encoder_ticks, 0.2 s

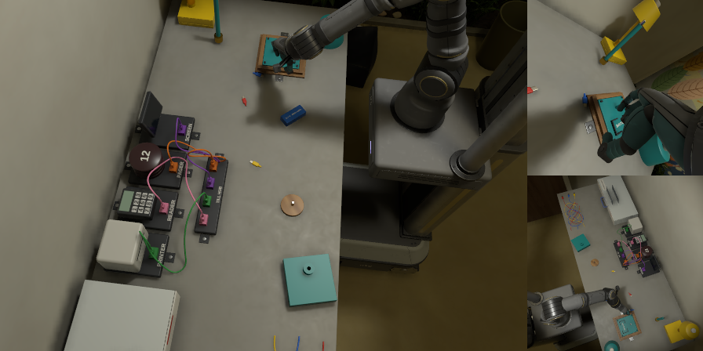R joints 23 14 24 124 117 -44 -75, 443 -93 81, -5 -4 -100, 52 -85 0, 28, tips 13 11 90, 13 67 91, 6 37 62. Torso joints 542. Base. Camera 439 741 1047, 1 -44 -90, -99 -11 4
2315,2203,2325,3461,3377,1548,1191,28,13,11,90,13,67,91,6,37,62,542,0,0,2048

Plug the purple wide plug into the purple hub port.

2336,2245,2313,3439,3279,1643,1038,28,13,12,91,13,67,91,6,37,62,542,0,0,2048
